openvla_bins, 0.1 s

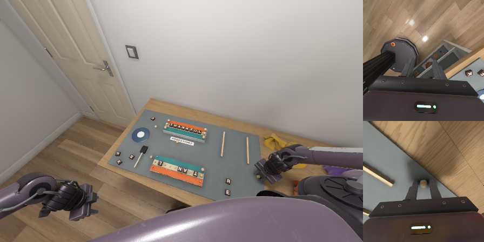R 441 316 717, 0 64 77, 47 68 -56, 30. L -384 372 558, -1 65 76, -35 -72 61, 47. Base. Head -14 50. Camera 1577, 0 -64 -77

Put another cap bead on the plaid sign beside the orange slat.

127 128 128 128 129 129 0 128 128 128 128 128 128 109 128 128 128 128 128
